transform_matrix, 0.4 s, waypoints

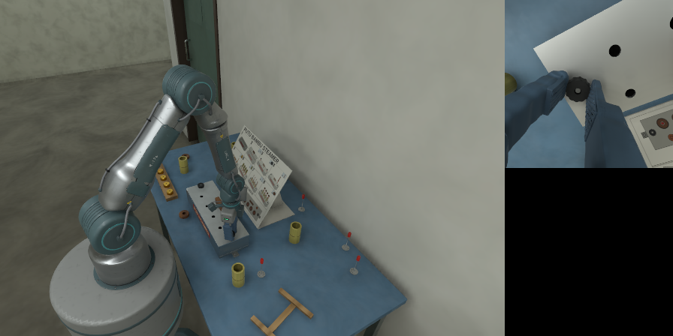R 419 82 89, 0 1 -100, 67 74 0, 27. Base. Camera 87 -681 1009, 38 70 -60, 88 -47 1
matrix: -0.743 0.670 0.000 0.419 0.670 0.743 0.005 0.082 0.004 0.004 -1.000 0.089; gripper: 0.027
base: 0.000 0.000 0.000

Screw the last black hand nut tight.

matrix: 0.050 0.999 0.003 0.423 0.999 -0.050 0.004 0.071 0.004 0.003 -1.000 0.088; gripper: 0.000
